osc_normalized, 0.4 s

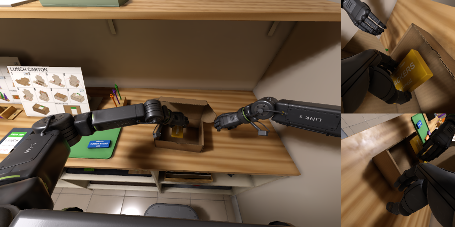R 468 -231 132, 27 -14 -95, -3 99 -15, 32, tips 12 17 104, 18 62 106, 4 62 106, -10 62 102, -23 64 92. L 482 -10 118, 34 4 -94, -10 99 0, 51, tips 13 -12 104, 17 -76 107, 3 -76 106, -11 -76 102, -23 -74 92. Base. Head 3 50. Camera 131 3 632, 64 3 -77, 5 -100 0

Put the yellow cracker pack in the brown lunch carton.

[0.000, -0.006, -0.001, 0.004, 0.000, 0.000, 0.21, 0.000, 0.000, 0.000, 0.000, 0.000, 0.000, 0.000, 0.000, 0.000, 0.000, 0.000, 0.000, 0.000, 0.000, 0.000, 0.002, -0.309, -0.014, 0.008, 0.007, 0.058, 0.09, 0.000, 0.000, 0.000, 0.000, 0.000, 0.000, 0.000, 0.000, 0.000, 0.000, 0.000, 0.000, 0.000, 0.000, 0.000, 0.000, 0.000, 0.000, 0.000, 0.000]
